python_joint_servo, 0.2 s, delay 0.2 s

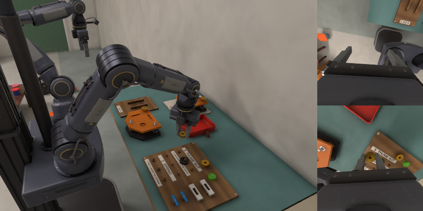R joints 2 29 6 92 -26 63 -22, 489 -235 80, 0 0 -100, 61 -79 0, 30. L joints -3 -28 -12 104 -26 99 -7, 203 382 276, 0 0 -100, 10 -100 0, 110. Torso joints 430. Base. Camera 107 -821 663, 35 77 -54, 91 -40 2
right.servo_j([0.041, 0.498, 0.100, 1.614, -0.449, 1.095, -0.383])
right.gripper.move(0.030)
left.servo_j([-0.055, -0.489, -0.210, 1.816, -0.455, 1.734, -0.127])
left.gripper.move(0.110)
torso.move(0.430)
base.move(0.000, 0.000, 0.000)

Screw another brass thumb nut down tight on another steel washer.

right.servo_j([-0.017, 0.422, 0.182, 1.755, -0.473, 1.094, -0.522])
right.gripper.move(0.020)
